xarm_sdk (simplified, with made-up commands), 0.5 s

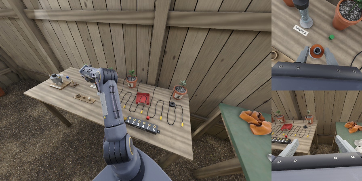R 299 -283 352, 75 55 -36, 60 -80 1, 110. L 248 836 154, 32 42 -85, 80 -60 0, 46. Base. Head 46 43. Camera 29 61 695, 51 52 -68, 72 -70 0
right.set_servo_cartesian([298.6, -283.1, 352.2, 177.9, -69.1, 38.7])
right.set_gripper_position(850)
left.set_servo_cartesian([247.9, 836.2, 153.9, 179.9, -31.7, 52.9])
left.set_gripper_position(358)
base.move(0.0, 0.0, 0.0)
head.move(45.7, 42.8)

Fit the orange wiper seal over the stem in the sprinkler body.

left.set_servo_cartesian([250.0, 838.2, 168.1, 179.9, -31.7, 52.9])
base.move(0.0, 0.1, 0.0)
